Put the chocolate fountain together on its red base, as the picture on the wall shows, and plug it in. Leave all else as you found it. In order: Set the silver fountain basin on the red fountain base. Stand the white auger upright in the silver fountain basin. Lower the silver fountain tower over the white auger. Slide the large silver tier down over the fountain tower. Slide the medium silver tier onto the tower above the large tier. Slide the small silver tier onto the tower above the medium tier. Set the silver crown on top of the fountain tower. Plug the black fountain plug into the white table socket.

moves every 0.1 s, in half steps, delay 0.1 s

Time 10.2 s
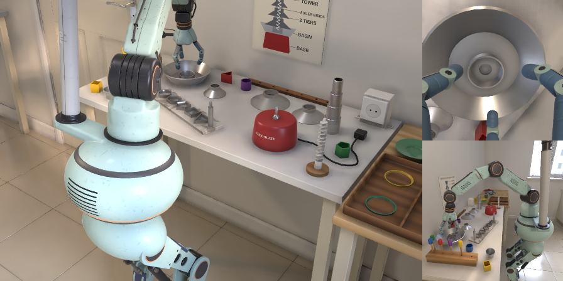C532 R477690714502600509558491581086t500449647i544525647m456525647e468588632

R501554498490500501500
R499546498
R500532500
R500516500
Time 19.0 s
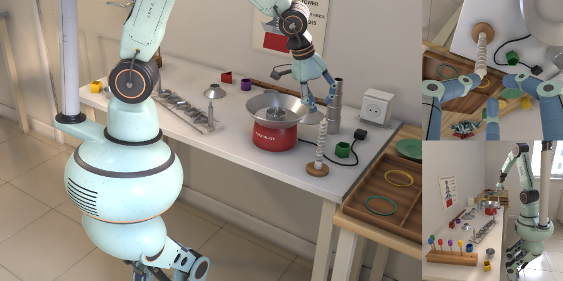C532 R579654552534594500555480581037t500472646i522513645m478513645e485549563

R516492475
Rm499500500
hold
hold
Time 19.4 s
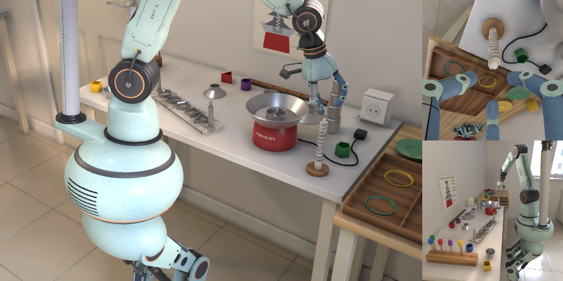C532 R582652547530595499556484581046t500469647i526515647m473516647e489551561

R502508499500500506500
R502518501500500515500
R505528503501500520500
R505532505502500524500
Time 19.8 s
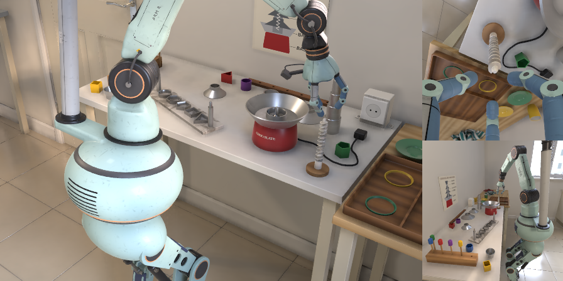C532 R582655547523597499557488581046t500469647i527515647m473515647e492552561

R505534505503500526500
R505538503501500527500
R502548501501500520500
R502556501501500512500
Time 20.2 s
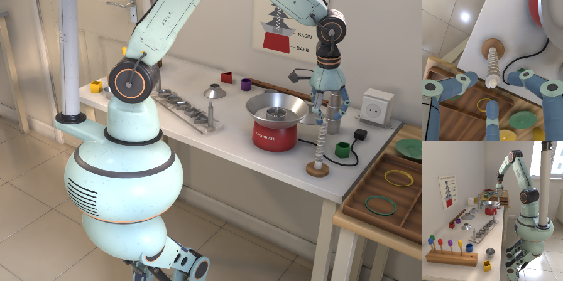C532 R583663548504600500558498581046t500469647i527515647m473515647e504558559

R500556500
R500550500
R498540501500502500500
R500530500
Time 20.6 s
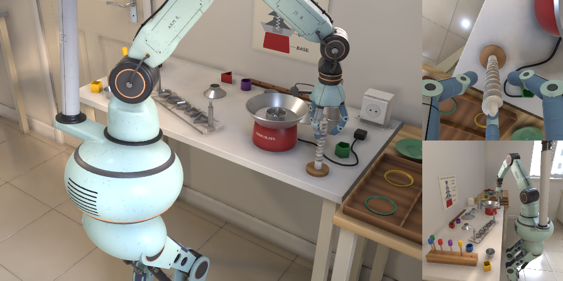C532 R583674548500600500558500581046t500469647i527515647m473515647e511563559

R500516500500500500500
hold
hold
Rt500507500i495497500m505497500
Rt500513500i490494500m510494500
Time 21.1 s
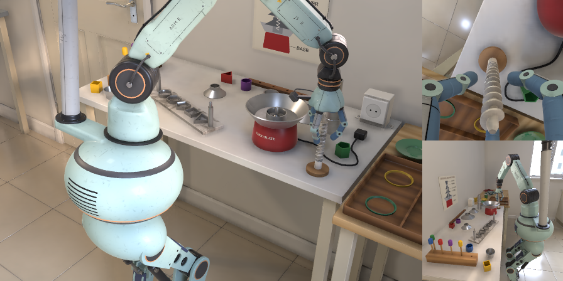C532 R583677548500600500559500581046t500469647i527515647m473515647e513565559

Rt500513500i490494500m510494500
Rt500506500i490494500m510495500
Rt500505500i495497500m505497500
Rt500503499i498499499m502499499
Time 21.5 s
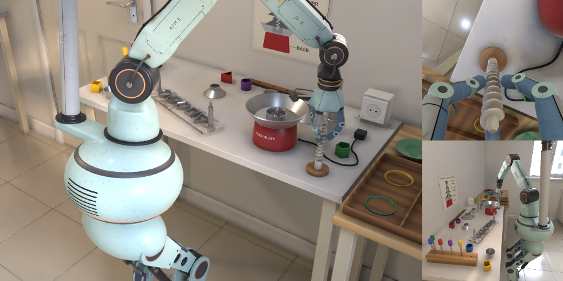C532 R583677548500600500559500581023t500482647i517510647m483510647e513565559

Rt500507497i494497496m506497496
Rt500510495i489494493m512493493
R500498500t500511495i487492493m514492493
R500486500
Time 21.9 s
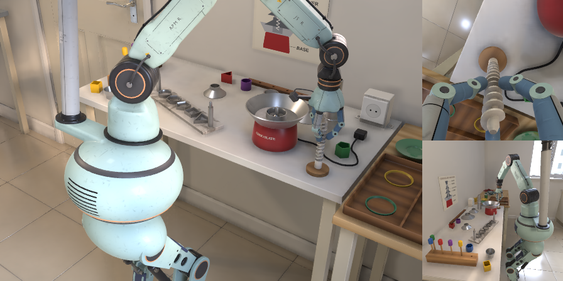C532 R583677548500600500559500581018t500484646i515509646m485509646e513565559

R500472500m513493493
R500464500
R500462500
R500464500
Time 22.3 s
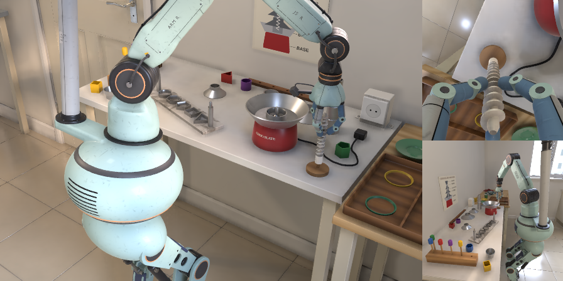C532 R583672548500600500559500581017t500484646i515508646m485509646e511563559

R500470500
R500482500
hold
hold
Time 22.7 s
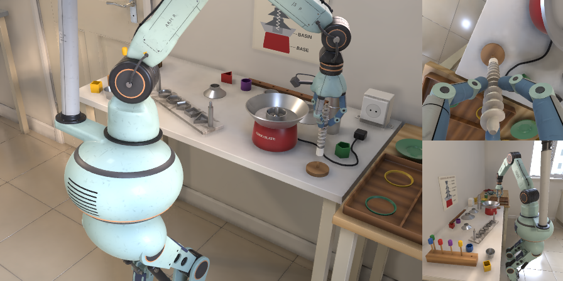C532 R583666548500600500559500581017t500484646i515508646m485509646e508561559

hold
R496482509
R489462520
R479444532i487494493
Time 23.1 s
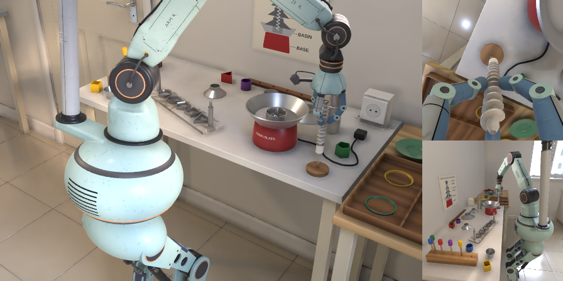C532 R582663549500600500559500581017t500484646i515508646m485509646e507561559

R470436543
R465434555499500502500
R460440562
R456450569
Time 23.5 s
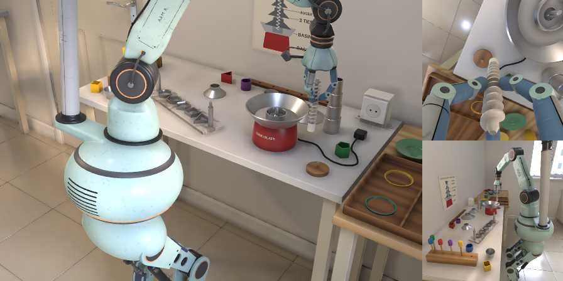C532 R576650559500600499559501581017t500485646i514509646m485509646e497555563

R451460575
R450472579
R449484582501500502500
R450498577
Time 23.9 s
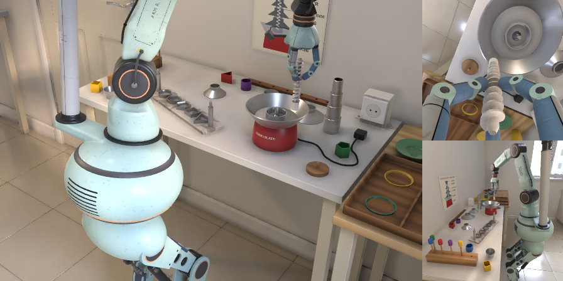C532 R565642576500600499559501581017t500485646i514509646m485509646e486550567

R455510572
R466522552
R479526532
R491518515501500502500
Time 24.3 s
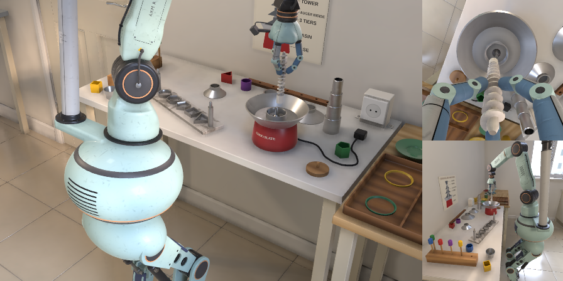C532 R556645589499600499559502581017t500485646i514509646m485509646e480548570

hold
Ri488494494m514494493
hold
hold
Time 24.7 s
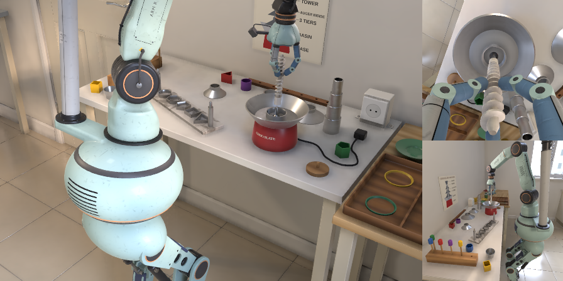C532 R555647590498600499559502581017t500485646i514509646m485509646e480549570

R502508499
R502514499501500502500
R502516499
R502516499
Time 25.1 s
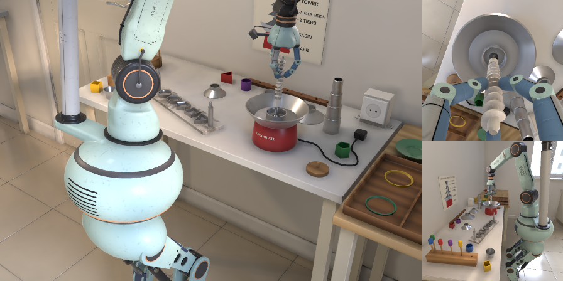C532 R556649590498600499559502581017t500485646i514509646m485509646e481549571

R499516498
R500512500
R500508500
hold
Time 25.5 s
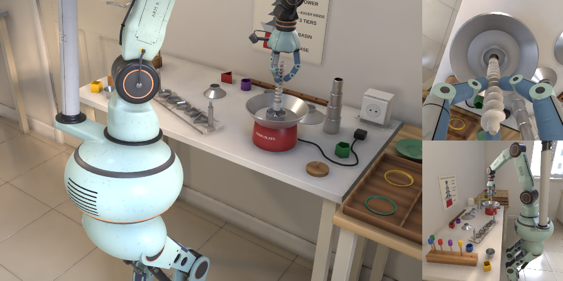C532 R556652590497600499559502581017t500485646i514509646m485509646e483550571

hold
hold
R500508500
R500516500
R500520500
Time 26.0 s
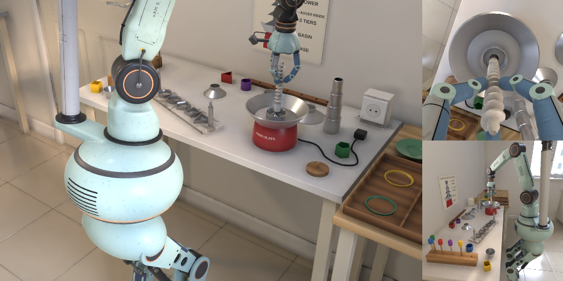C532 R556653590498600499559502581017t500485646i514509646m485509646e483550571

R500518500
R500510500
hold
hold
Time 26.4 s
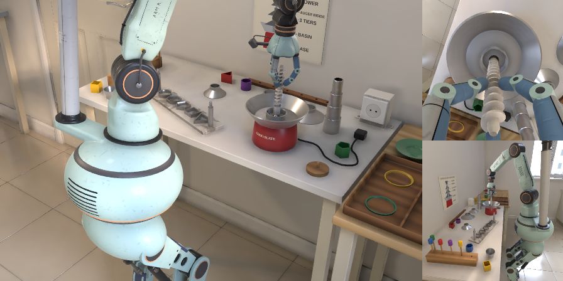C532 R556655590498600499559502581017t500485646i514509646m485510646e485550571

Rt500507496i491496496m510496495
R500504500t500502499i497499499m503498499
Rt500499500i501500500m499500500
Rt500497500i503501500m497501500
Rt500495500i504502500m496502500
Rt500487500i510506500m490506500
Ri508505501m492504501
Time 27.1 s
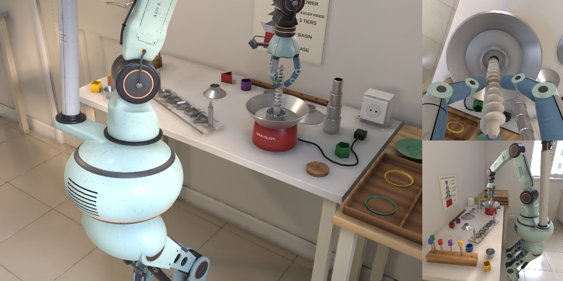C532 R556656590498600499559502581025t500481646i518511646m482511646e485550572

Rt500493501i506503501
hold
hold
hold
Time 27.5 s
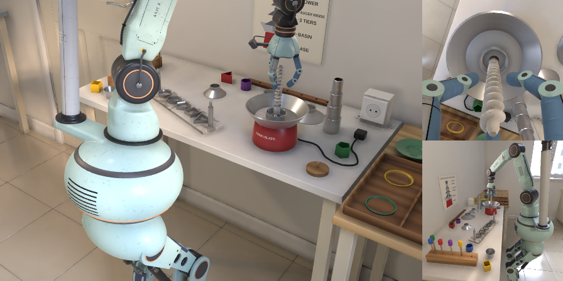C532 R556656590498600499559502581042t500471647i525514647m475515647e485550572

R500476500
R500450500
R500428500
R502418499t500495500i505503500m496502500
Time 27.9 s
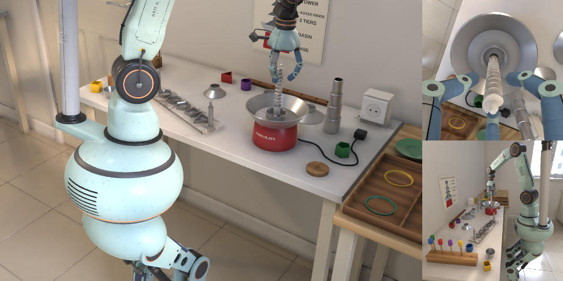C532 R556648590498600499559502581042t500471647i525514647m475515647e482549571

R514430498503500495500t500492500i507504500m493504500
R531452500505500486500
R560482507507500480500
R585506515507500473500
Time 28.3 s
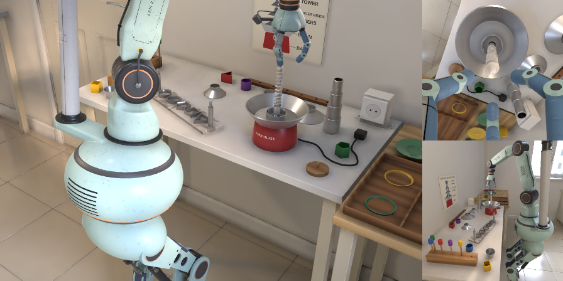C532 R561635590505600502559496581056t500464647i531518647m469518647e478548569

R595522523508500469500
R595530531510500468500
R590534536510500468500
R591536540509500473500
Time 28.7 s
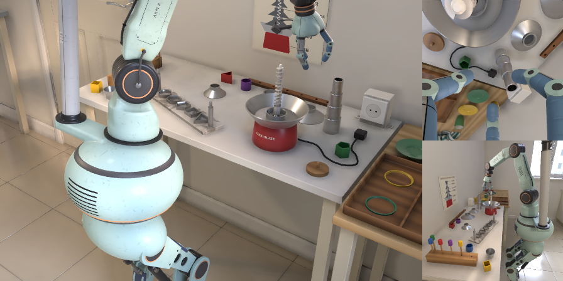C532 R581640596525596508556479580058t500463647i532518647m468518647e485550571

R590536543
R588536543502498499500
R569528536500498506500
R550522524498500509500
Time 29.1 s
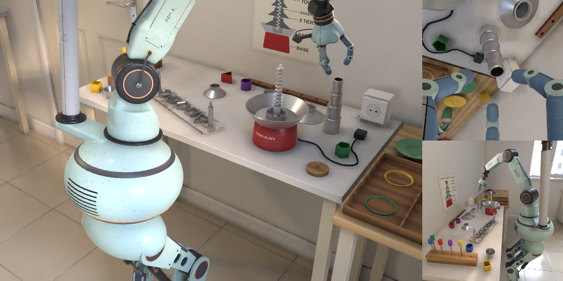C532 R600647605531594511554473580058t500463647i532518647m468519647e500558575

R526510512498500507500
R507504504
hold
hold
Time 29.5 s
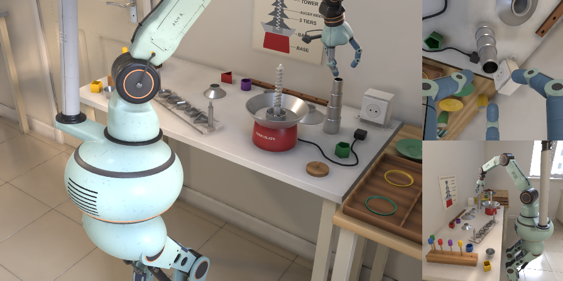C532 R605649607527596510555476580058t500463647i532518647m468518647e508565578

R502510501497500505500
R502520501495500514500
R503530503495500520500
R502536501492500523500
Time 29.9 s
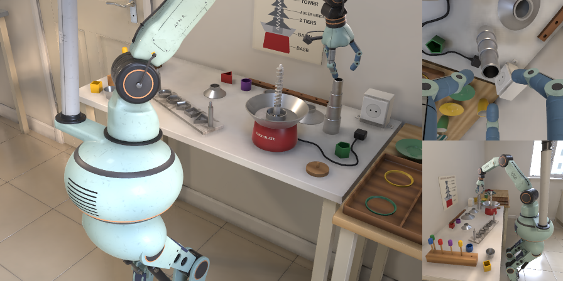C532 R605652607521597508556482580058t500463647i532518647m468518647e511567578

R502540501490500523500
R503542503492500523500
R503550503494500518500
R502558501497500513500
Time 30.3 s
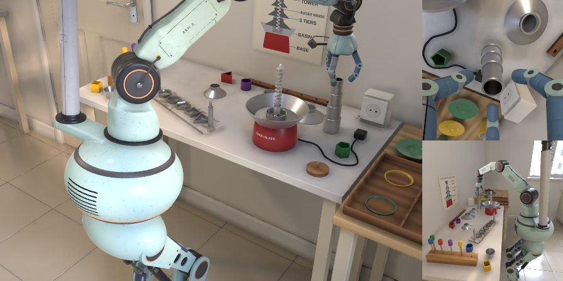C532 R605660608504600501558497581058t500463647i532518647m468518647e521578581

R500558500
R500550500
R500540500
R500530500
